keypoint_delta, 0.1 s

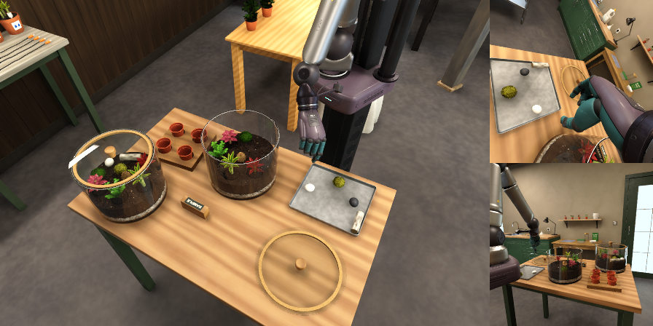R 174 735 679, -11 99 -5, 25 -2 -97, 30, tips 15 16 124, 15 78 126, 7 44 74, -10 40 66, -21 39 59. Base. Camera 930, -3 75 66, 100 4 0

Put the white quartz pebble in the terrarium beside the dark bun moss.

R514553493511501512496502501t500500500i500500500m500500499r500500500l500500500 B500500500
